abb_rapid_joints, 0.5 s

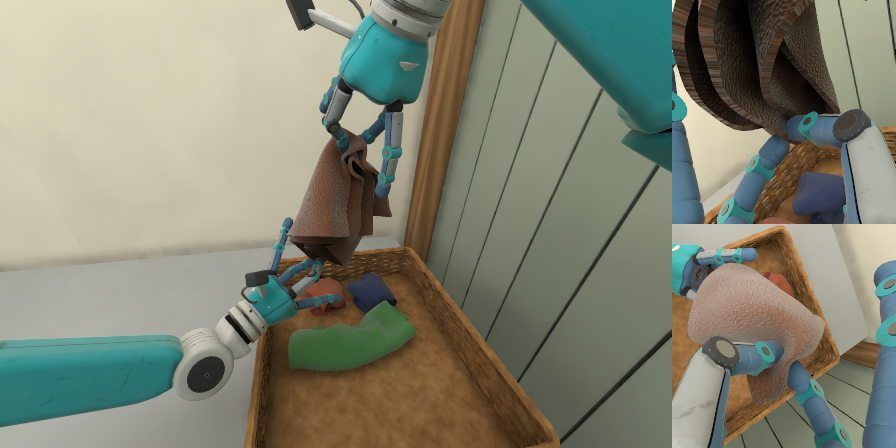R joints 60 8 -36 99 38 -101 118, 479 41 457, 41 34 -85, 65 -76 0, 3, tips 0 -9 121, 76 0 122, 0 7 118, -75 0 122. L joints 25 29 -68 74 65 46 95, 501 102 248, 80 -56 23, -59 -67 45, 2, tips 0 11 120, 86 0 117, 0 -5 117, -84 0 118. Torso joints 671. Base. Head 9 29. Camera 166 14 513, 87 13 -48, 15 -99 0
T_ROB_R: MoveAbsJ [59.6,7.7,-35.7,99.4,37.9,-101.4,117.7], vmax, fine, tool0;
T_ROB_R: g_MoveTo 2.8;
T_ROB_R: Set_thumb [0.0,-9.5,120.6];
T_ROB_R: Set_index [75.8,0.0,122.0];
T_ROB_R: Set_middle [0.0,6.7,118.2];
T_ROB_R: Set_ring [-75.3,0.0,122.0];
T_ROB_L: MoveAbsJ [25.3,29.4,-67.9,74.0,64.7,46.2,94.8], vmax, fine, tool0;
T_ROB_L: g_MoveTo 2.0;
T_ROB_L: Set_thumb [0.0,10.9,119.7];
T_ROB_L: Set_index [86.1,0.0,116.6];
T_ROB_L: Set_middle [0.0,-4.5,117.0];
T_ROB_L: Set_ring [-84.3,0.0,117.9];
Set_torso [671.3];
Set_base [0.0,0.0,0.0];
Set_head [8.6,28.6];

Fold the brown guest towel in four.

T_ROB_R: MoveAbsJ [59.5,7.7,-35.7,99.5,37.9,-101.4,117.8], vmax, fine, tool0;
T_ROB_R: g_MoveTo 0.0;
T_ROB_R: Set_thumb [0.0,9.2,107.3];
T_ROB_R: Set_index [75.7,0.0,122.0];
T_ROB_R: Set_middle [0.0,-15.6,100.4];
T_ROB_R: Set_ring [-75.3,0.0,121.7];
T_ROB_L: MoveAbsJ [25.5,29.9,-67.3,75.2,65.4,45.2,94.2], vmax, fine, tool0;
T_ROB_L: g_MoveTo 5.5;
T_ROB_L: Set_thumb [0.0,10.9,121.3];
T_ROB_L: Set_index [81.9,0.0,118.5];
T_ROB_L: Set_middle [0.0,-8.6,121.4];
T_ROB_L: Set_ring [-87.3,0.0,115.8];
Set_head [8.6,28.7];
